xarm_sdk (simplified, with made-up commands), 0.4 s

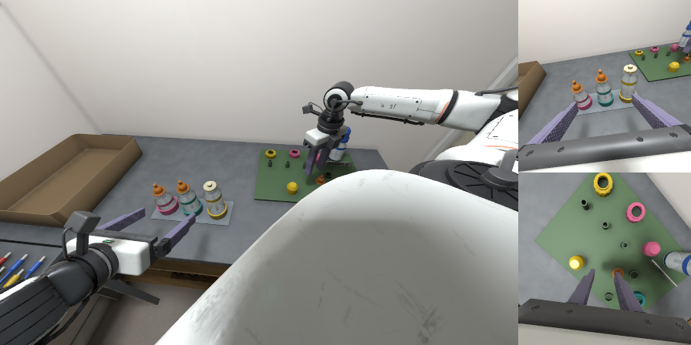R 284 -523 92, 2 0 -100, -28 -96 -1, 46. L 458 -65 133, 48 -66 -57, -81 -59 0, 128. Base. Head -47 45. Camera 125 -59 528, 48 -51 -71, -73 -68 0
right.set_servo_cartesian([284.1, -523.0, 91.5, -179.5, -0.9, -16.0])
right.set_gripper_position(307)
left.set_servo_cartesian([457.6, -64.7, 132.8, 179.8, -55.1, -53.7])
left.set_gripper_position(850)
base.move(0.0, 0.0, 0.0)
head.move(-47.1, 45.5)

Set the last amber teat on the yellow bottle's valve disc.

right.set_servo_cartesian([259.6, -562.3, 72.8, -179.7, -0.2, -17.0])
left.set_servo_cartesian([457.7, -64.7, 132.7, 179.8, -55.0, -53.7])
base.move(-0.2, 0.0, 0.0)
head.move(-47.0, 45.4)
